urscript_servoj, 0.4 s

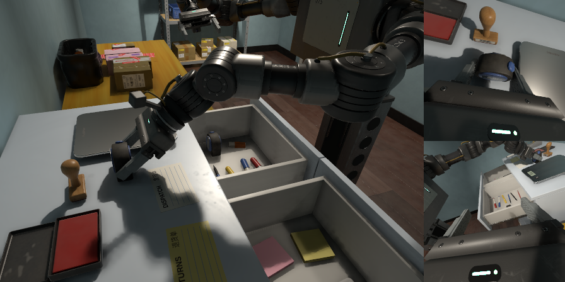R joints 55 58 -35 109 -58 39 -108, 487 -209 352, 1 96 -27, 99 -4 -13, 110. L joints 83 31 -82 67 -45 -31 -71, 818 279 225, 76 0 -64, 0 -100 0, 71. Torso joints 710. Camera 794 767 602, -28 -77 -58, -95 33 2
servoj([0.9642, 1.0060, -0.6144, 1.8996, -1.0064, 0.6751, -1.8917]) # right
rq_move(0) # right
servoj([1.4543, 0.5352, -1.4379, 1.1618, -0.7831, -0.5469, -1.2379]) # left
rq_move(90) # left
set_torso([0.710])

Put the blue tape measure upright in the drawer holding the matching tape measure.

servoj([0.9626, 1.0077, -0.6128, 1.9022, -1.0050, 0.6754, -1.8907]) # right
servoj([1.5020, 0.5470, -1.4079, 1.2000, -0.8706, -0.5562, -1.1957]) # left
rq_move(123) # left
